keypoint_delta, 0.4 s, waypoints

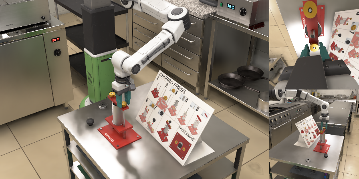R -61 905 1324, 0 100 0, 76 0 65, 36. Base. Camera 1949, -1 53 85, 100 1 0

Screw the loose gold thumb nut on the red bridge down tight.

R500499501543500479457500519 B500500500
